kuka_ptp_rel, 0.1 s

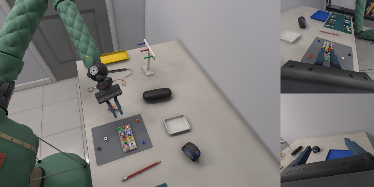R joints 31 36 10 122 -112 70 1, 754 -375 236, 82 55 -15, 54 -83 -11, 110. L joints -38 126 32 139 -18 1 -67, 581 103 103, 32 -81 -48, -94 -33 -8, 18. Torso joints 485. Camera 632 -257 710, 8 60 -80, 99 -14 -1

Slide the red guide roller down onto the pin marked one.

L: PTP_REL {A1 -1.94, A2 2.31, A3 1.06, A4 -0.56, A5 0.43, A6 -0.95, A7 0.79}
